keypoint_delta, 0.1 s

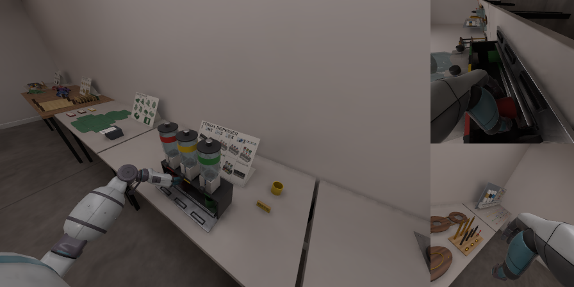R 728 200 -410, 23 97 -11, 89 -26 -38, 67, tips 21 14 153, 30 102 155, 5 102 155. L -226 619 583, 35 50 79, -91 0 41, 49, tips 22 -21 153, 30 -91 155, 5 -91 155. Base. Camera 688, 0 56 83, 100 0 0

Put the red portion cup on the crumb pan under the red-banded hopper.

R500500499495501502503499499t500499500i500500500 L505505506513500494486500506t501485498i500510498m500506498 B500500500
